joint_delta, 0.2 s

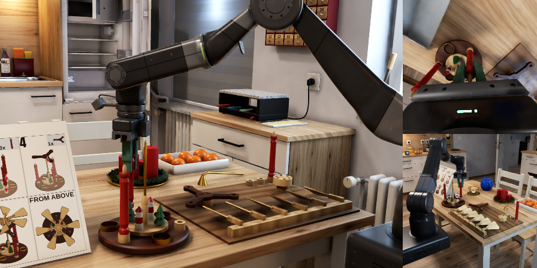R joints -44 57 50 0 72 2, 587 418 153, 0 1 -100, 67 -75 0, 21. Torso joints 425. Base. Camera -440 918 449, 81 -56 -18, -56 -83 3

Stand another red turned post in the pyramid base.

R500506503499492500493 B500500500
